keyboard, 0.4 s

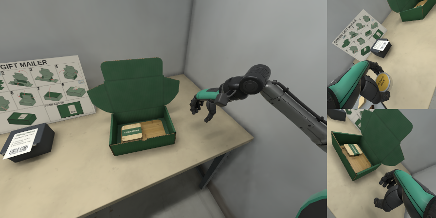R 148 351 349, 1 100 -1, -63 1 77, 41, tips 15 19 124, 21 75 125, 4 74 125, -13 76 122, -27 78 109. L -602 388 37, 0 100 -1, -10 -1 -99, 53, tips 16 -13 124, 24 -81 125, 6 -81 125, -10 -43 56, -22 -42 51. Base. Head -10 38. Camera 504, 1 68 74, 100 -1 0

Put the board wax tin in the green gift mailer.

L> d46 r1 w27 q2 x15
